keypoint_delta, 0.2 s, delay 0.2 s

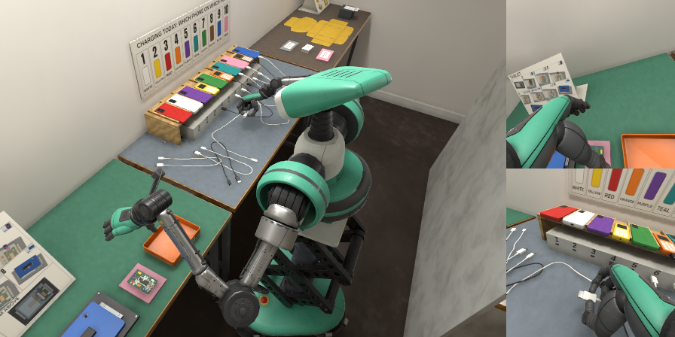R 22 944 1272, -19 90 -38, -89 0 46, 4, tips 17 33 106, 19 59 109, 6 45 63, -10 43 56, -22 42 51. L -296 812 525, 1 98 18, 100 0 -3, 96, tips 15 12 123, 21 -106 124, 4 -106 125, -13 -107 122, -28 -104 102. Base. Camera 1014, 5 72 70, 100 -6 0

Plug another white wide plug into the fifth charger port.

R501498527454501529474501539t502516491i502483489m500500500r500500500l501499501 L500500500 B500500500
